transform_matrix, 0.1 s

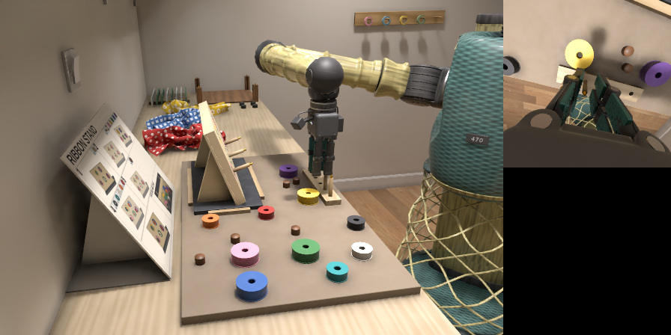R 647 -259 879, 0 0 -100, -65 -76 0, 22. Base. Camera 1474 235 1262, -70 -61 -37, -65 76 -2
matrix: 0.761 -0.649 -0.001 0.647 -0.649 -0.761 -0.003 -0.259 0.001 0.004 -1.000 0.879; gripper: 0.022
base: 0.000 0.000 0.000

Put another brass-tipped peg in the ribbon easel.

matrix: 0.761 -0.649 0.000 0.647 -0.649 -0.761 -0.002 -0.260 0.002 0.002 -1.000 0.858
